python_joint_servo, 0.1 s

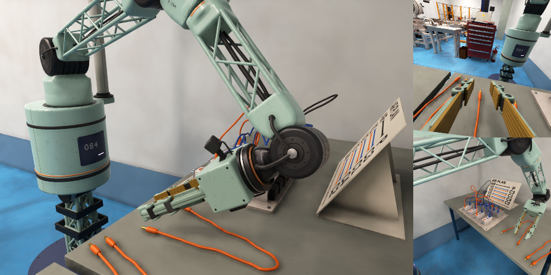R joints 15 71 66 -18 101 -14, 692 -282 877, -86 -8 -50, -10 100 0, 50. Torso joints 155. Base. Camera 1077 -735 1208, -48 83 -29, 87 50 0
arm.servo_j([0.260, 1.234, 1.144, -0.314, 1.769, -0.250])
arm.gripper.move(0.050)
torso.move(0.155)
base.move(0.000, 0.000, 0.000)

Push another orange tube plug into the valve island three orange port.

arm.servo_j([0.258, 1.238, 1.145, -0.319, 1.762, -0.252])
